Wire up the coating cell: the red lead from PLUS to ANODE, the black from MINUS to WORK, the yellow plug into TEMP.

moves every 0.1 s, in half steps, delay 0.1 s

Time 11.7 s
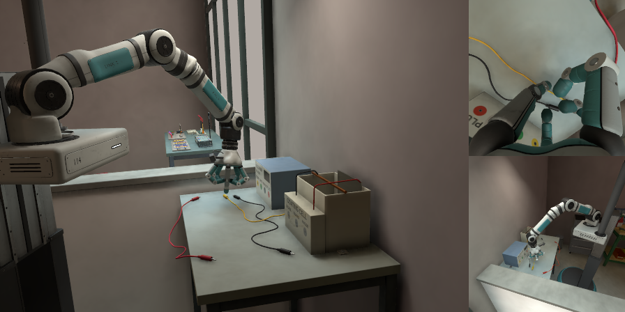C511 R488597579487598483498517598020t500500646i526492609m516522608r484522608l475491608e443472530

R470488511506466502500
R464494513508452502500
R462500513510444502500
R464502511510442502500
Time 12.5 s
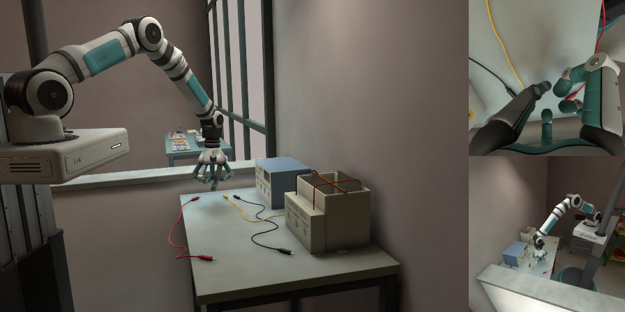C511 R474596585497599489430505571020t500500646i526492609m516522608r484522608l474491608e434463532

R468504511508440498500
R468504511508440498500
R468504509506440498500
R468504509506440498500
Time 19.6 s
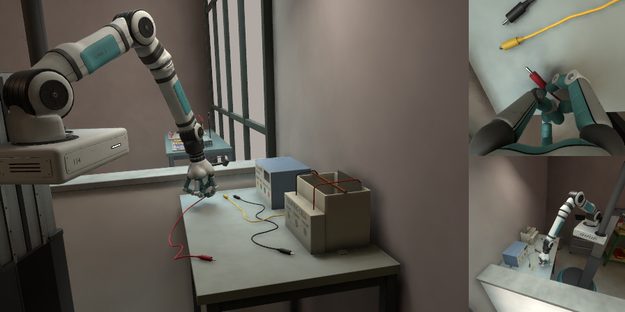C511 R471605585516598508421518442039t500528600i508498634m516522608r484522608l492498634e429459532

R582498441496536492500
R582498443496536490500
R580498445498534488500
R573498454500530488500
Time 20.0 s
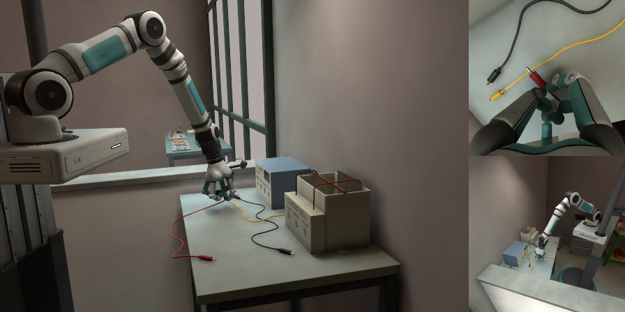C511 R490606572523597500409522464039t500528600i508498634m516522608r484522608l492498634e437460527

R561498464500524490500
R543498481500514494500
R528498493502506496500
R512498498
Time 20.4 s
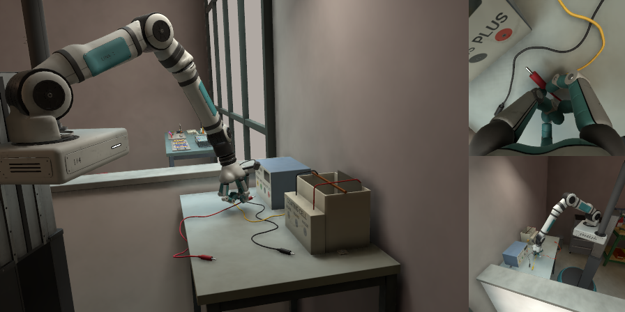C511 R503606565528596497406527479038t500528600i508498634m516522608r484522608l492498634e443463524

R502496498500502498500
hold
hold
hold
hold
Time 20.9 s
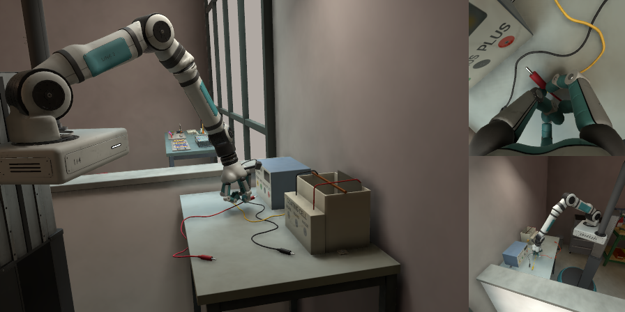C511 R504605565529596497406528480039t500528600i508498634m516522608r484522608l492498634e443463524

R496498498
R494498500
R496498500
hold
hold
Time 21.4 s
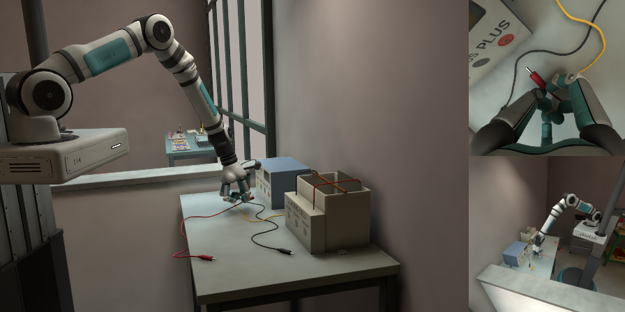C511 R504606566529596497406528480039t500528600i508498634m516522608r484522608l492498634e443463524

R506498500500498500500
R516498502502498502500
R524498501
R528496503
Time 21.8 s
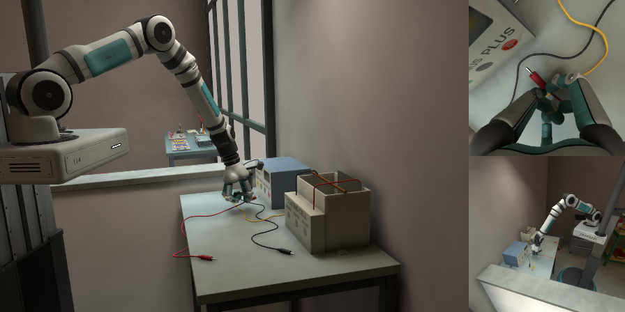C511 R507606566528596498406527479039t500528600i508498634m516522608r484522608l492498634e444464524

R524496503
R520496501
R516498502
R512498502500500498500
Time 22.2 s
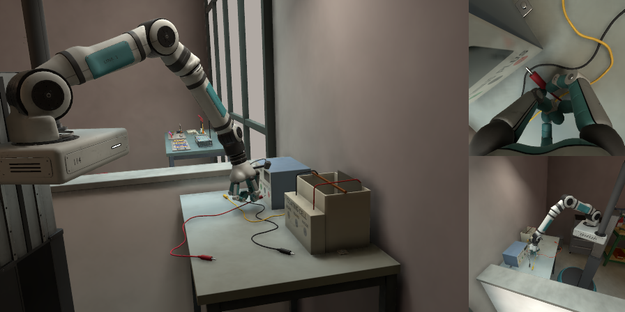C511 R512606567528596498406527479038t500528600i508498634m516522608r484522608l492498634e446467523

R510496502
R508494500500500496500
R504492498502500492500
R502488500502498488500
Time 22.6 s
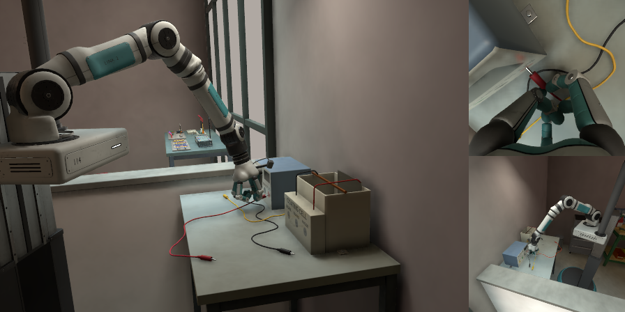C511 R515605567530595498407529479039t500528600i508498634m516522608r484522608l492498634e447468523

R502484502504498484500
R502486502504500484500
R502490502
hold
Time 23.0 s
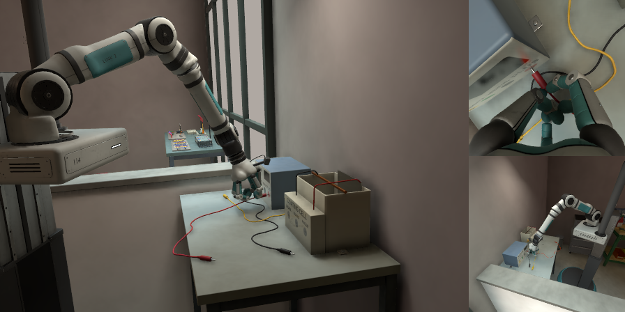C511 R516603568540592500410539479038t500528600i509499634m516522608r484522608l491500634e445466523

R500496500
hold
hold
hold
R500496498502498494500
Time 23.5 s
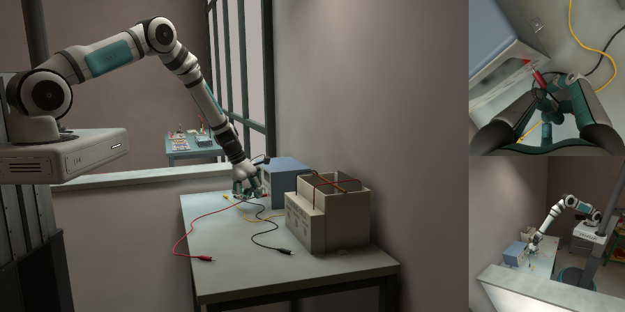C511 R516603568540592500410539479039t500528600i509500634m516522608r484522608l491500634e445465523

R502496500502498490500
R504494500502498488500
R506496500502500490500
R508496500502500494500
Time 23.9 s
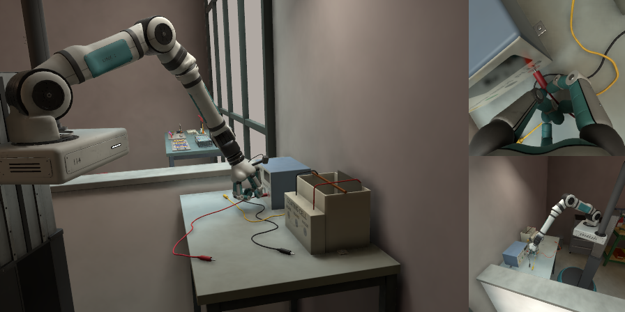C511 R517602568546589501413545479038t500528600i509500634m516522608r484522608l491500634e444465524

R510496502t500500499l506498497
R512494502
R514494500i493496496
R516496500t500500501i495496498l505495498
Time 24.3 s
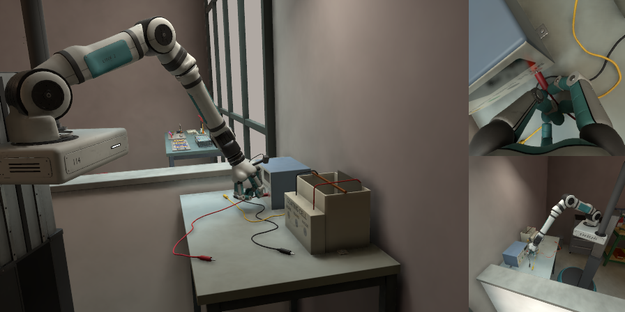C511 R518602569547588502414546479039t500528599i509503633m516522608r484522608l491502633e444466524

R514496500
Rl503495499
hold
hold
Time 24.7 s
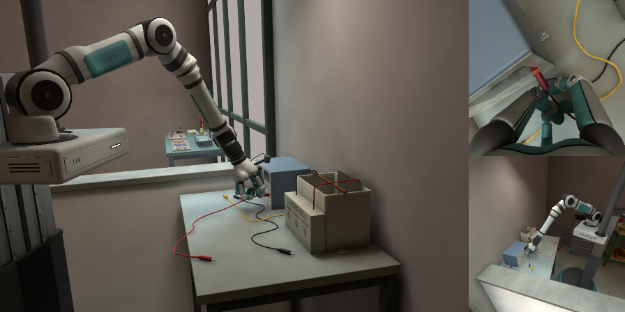C511 R519602569547588502414546479039t500528600i509504633m516522608r484522608l491504633e445466524

R512498502
R516496502
hold
R510498502
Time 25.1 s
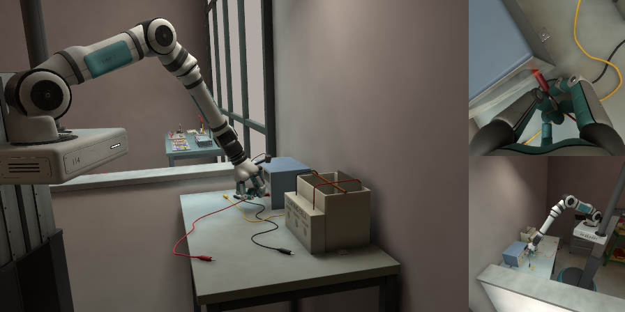C511 R520602569547588502414546479039t500528600i509506632m516522608r484522608l491506632e445466524

R500498500
R490498496
R486500496
R488500496
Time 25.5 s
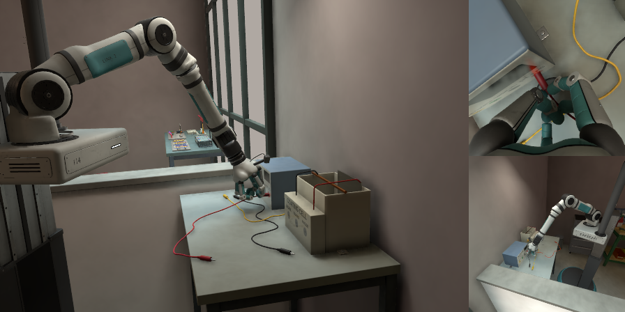C511 R518602569547588502414547479039t500528600i509502633m516522608r484522608l491502633e445466524

R494498496
R500496498i495500496
R502496500t500500499l504499498
Ri495499497l504498498
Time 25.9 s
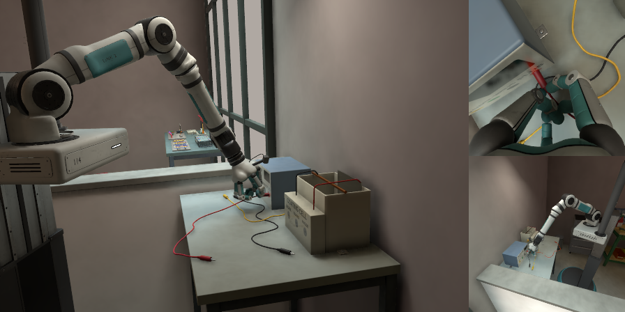C511 R518602568547588502414546479039t500528600i509500634m516522608r484522608l491500634e444465524

Ri495497498l503497499
hold
R500494498t500498515i505494488l494495489
R500480498t500482540i522490466l478490466
R494462494500498500500t500476541i523490468l478490467
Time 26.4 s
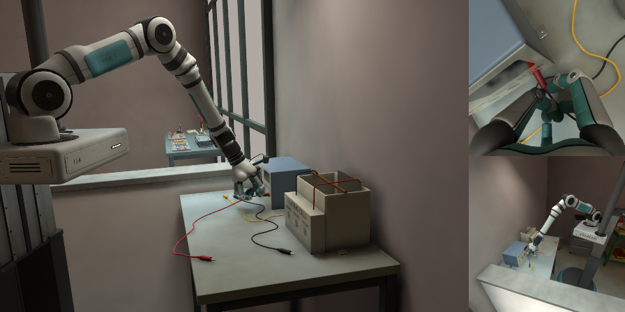C511 R518602569547588502414547479038t500527609i511497626m516522608r484522608l488497627e444465524

R463454475498498502500t500479526i514496487l487496487
R434456452496500504500t500487510i502500502l498500502
R428468430496502502500t500494504i497501505l503502503
R437484414496506502500i497501503l503501503
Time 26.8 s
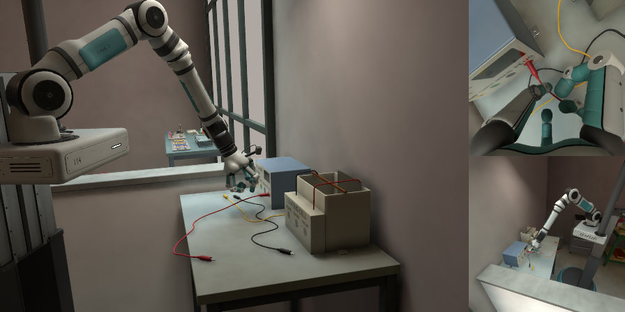C511 R509592562546589501414545478022t500502645i528491606m516522608r484522608l472491606e440455520

R445498406496510502500
R451506405496512502500
R453510407498512502500
R453510407500512502500
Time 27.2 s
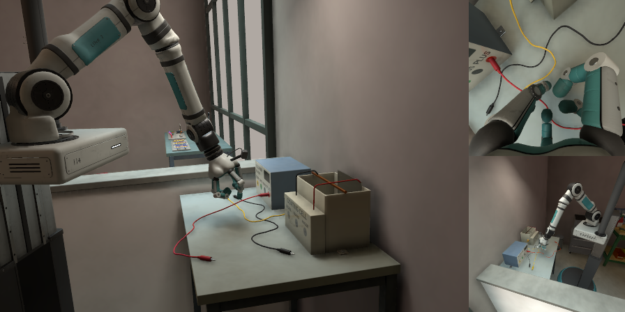C511 R498592541545589495412543483020t500500646i526491608m516522608r484522608l474492608e437445514

R453512405502514504500
R455512407504516506500
R455512409504518506500
R457512409506518506500
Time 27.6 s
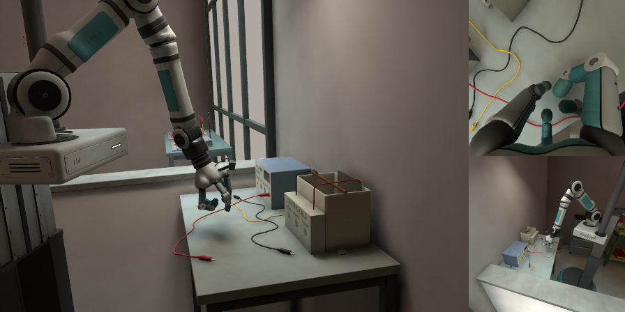C511 R488595521541591493409541494020t500500646i526491608m516522608r484522608l474492608e438441507

R455512407506522508500
R455512407508524510500
R455514409508526510500
R455514407508530510500
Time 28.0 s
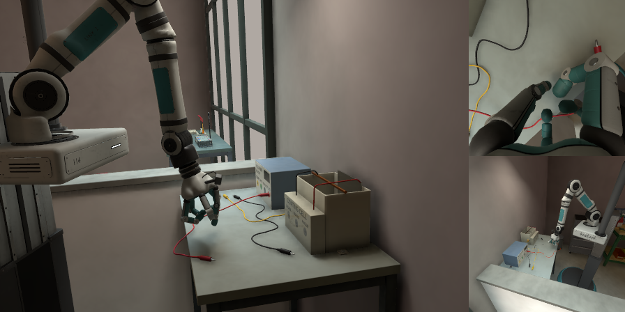C511 R477599498533594492407534514020t500500646i526491608m516522608r484522608l474492608e443439496

R457516409510532510500
R459518417508532510500
R470520439504524508500
R481518465500514506500
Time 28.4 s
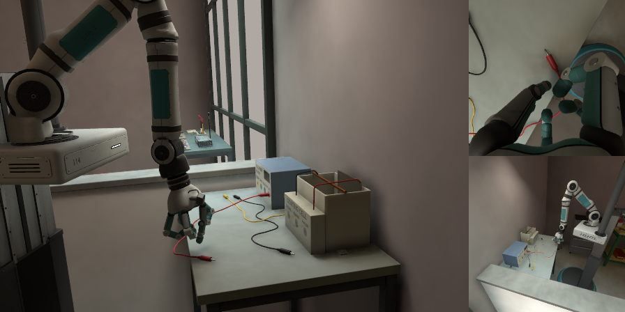C511 R470602482525597492410526535020t500500646i526491608m516522608r484522608l474492608e448440486

R490512484
hold
R498498498500500500500
hold
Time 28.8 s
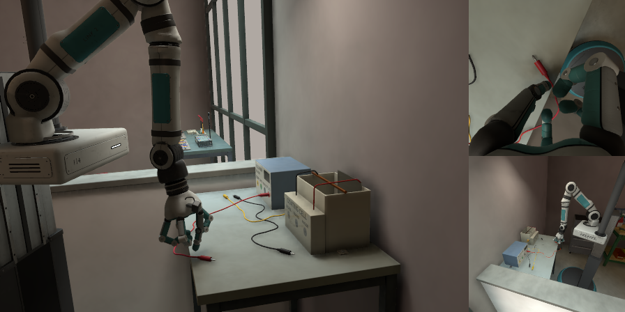C511 R468605479522597490411524539020t500500646i526491608m516522608r484522608l474492608e450442484

Rt500507494i495502502l505502502
Rt500516487
Rt500515486i495502502l505502502
Rt500512486i495502502l505501502
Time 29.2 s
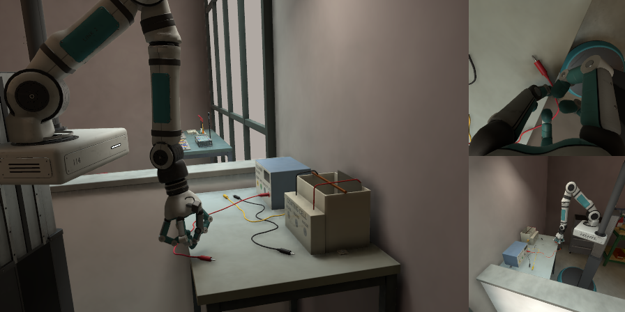C511 R468605479522597491411524539028t500512637i522493610m516522608r484522608l478493610e450442484

Rt500509487i495502501l505501501
Rt500507487i495501501l505501501
Rt500506487i495501501l505502501
Rt500504487i495501501l505502501
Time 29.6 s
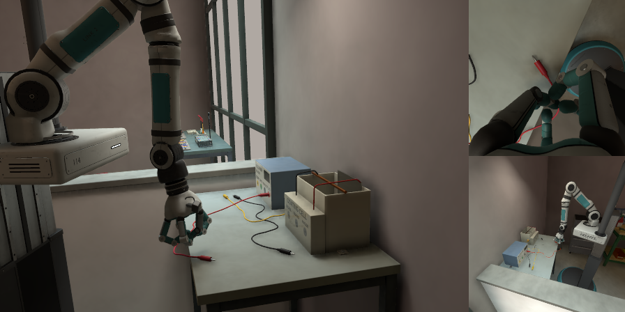C511 R468605479522597490411524539036t500524620i516495612m516522608r484522608l484495612e450442484

Rt500503486i497501502l503501502
Rt500502486i499501503l501500503
Ri499500503l501500504
Ri500500504l500500504
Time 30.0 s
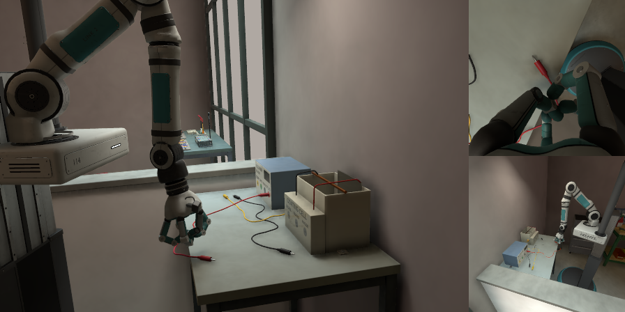C511 R468605479522597490411524539038t500527602i513496615m516522608r484522608l487496615e450442484

Ri500500504l499500504
R500502496i501500504l499500504
R506518492500502500500i501500504l499499504
R512536490i501499504l499499504
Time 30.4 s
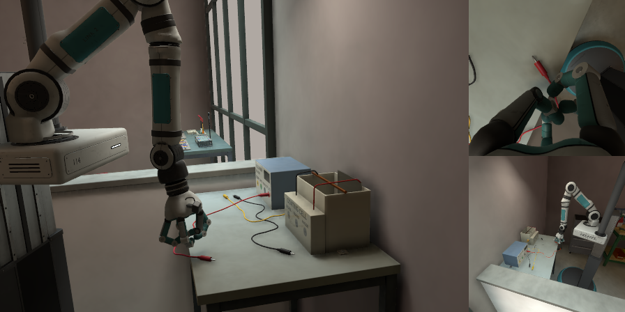C511 R468605479522597490411524539039t500528600i514496620m516522608r484522608l486496621e451442484

R510542492i502499504l499499504
R506536494i502499504l498500504
R500520496i502500504l498500504
Ri502500504l498500504
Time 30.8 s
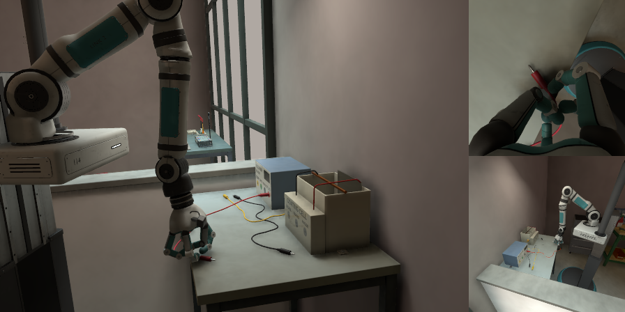C511 R471614477522597490411524539039t500528600i516495625m516522608r484522608l484495626e458451483

Ri502499504l498499504
R498498498502502500500i502499504l498499504
Ri502499504l498499504
Ri502499504l498499504
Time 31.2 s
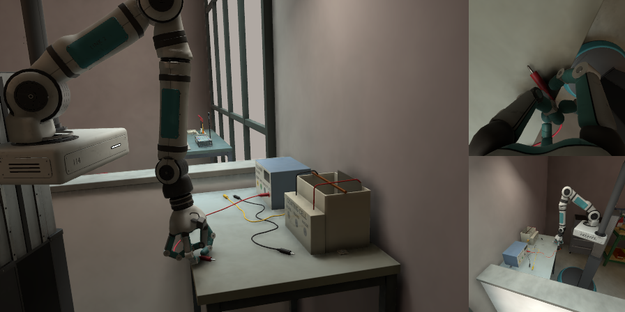C511 R471614477522597491412524540039t500528600i518494631m516522608r484522608l482494631e458451483

Ri495502501l505502501
Ri495502501l505502501
Ri495502501l505502501
Ri495502501l505502501
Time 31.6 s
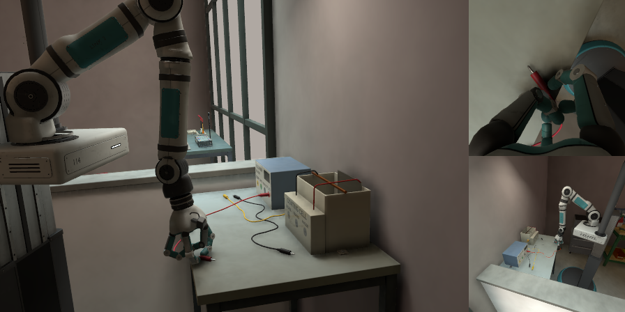C511 R471614477522597491412524540039t500528600i515495633m516522608r484522608l485495633e458451483

Ri494502500l505502500
Ri494502500l506502500
Ri494502499l506502499
hold
